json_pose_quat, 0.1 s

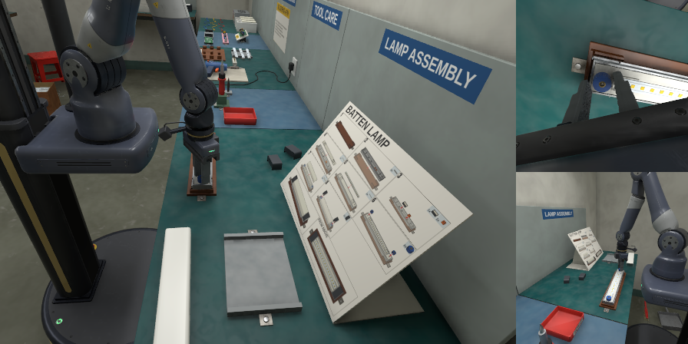R 317 -120 52, 0 0 -100, -49 87 0, 32. Base. Camera 348 -779 527, 15 81 -57, 99 -12 9
{"arm": {"position": [0.317, -0.120, 0.052], "rotation": [0.002, -0.255, 0.967, -0.001], "gripper": 0.032}, "base": [0.000, 0.000, 0.000]}

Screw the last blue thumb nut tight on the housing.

{"arm": {"rotation": [0.002, -0.494, 0.869, 0.000]}}
